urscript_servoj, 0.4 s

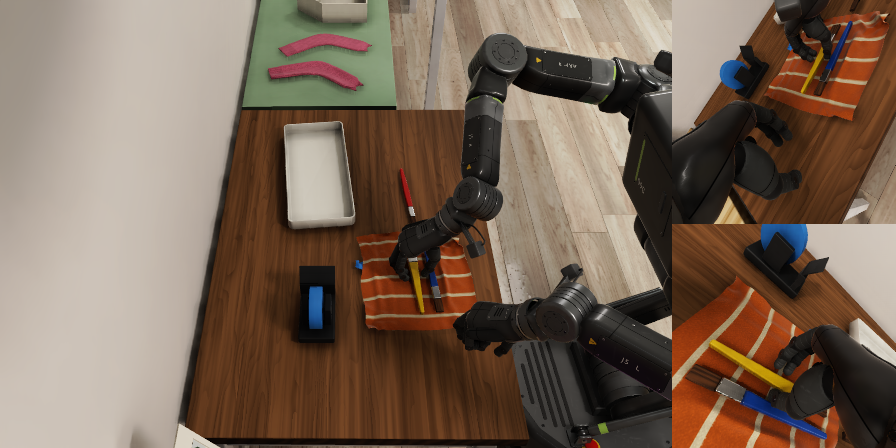R joints 113 8 -114 92 63 -65 95, 558 40 17, 0 0 -100, 100 1 0, 24, tips 15 27 124, 24 66 125, 6 66 125, -10 41 60, -22 40 55. L joints 130 72 -120 121 88 -48 15, 466 255 82, 0 0 -100, -82 57 0, 38, tips 15 -20 124, 24 -73 125, 7 -74 125, -10 -40 66, -21 -39 59. Torso joints 183. Base. Camera 746 867 1078, -2 -68 -74, -100 5 -1
servoj([1.9731, 0.1358, -1.9947, 1.6043, 1.1032, -1.1428, 1.6523]) # right
rq_move(190) # right
set_thumb([0.015, 0.027, 0.124]) # right
set_index([0.024, 0.066, 0.125]) # right
set_middle([0.006, 0.066, 0.125]) # right
set_ring([-0.010, 0.041, 0.060]) # right
set_little([-0.022, 0.040, 0.055]) # right
servoj([2.2659, 1.2545, -2.0989, 2.1070, 1.5406, -0.8412, 0.2622]) # left
rq_move(153) # left
set_thumb([0.015, -0.020, 0.124]) # left
set_index([0.024, -0.073, 0.125]) # left
set_middle([0.007, -0.074, 0.125]) # left
set_ring([-0.010, -0.040, 0.066]) # left
set_little([-0.021, -0.039, 0.059]) # left
set_torso([0.183])
set_base([0.000, 0.000, 0.0000])

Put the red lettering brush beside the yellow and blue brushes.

servoj([2.0204, 0.1663, -1.9551, 1.6276, 1.1537, -1.1737, 1.6086]) # right
rq_move(183) # right
set_thumb([0.015, 0.025, 0.124]) # right
set_index([0.024, 0.069, 0.125]) # right
set_middle([0.006, 0.069, 0.125]) # right
set_ring([-0.010, 0.040, 0.066]) # right
set_little([-0.021, 0.039, 0.058]) # right
servoj([2.2664, 1.2547, -2.0988, 2.1081, 1.5399, -0.8415, 0.2634]) # left
rq_move(154) # left
set_index([0.024, -0.074, 0.125]) # left
set_middle([0.007, -0.073, 0.125]) # left
set_base([0.000, 0.000, 0.0002])
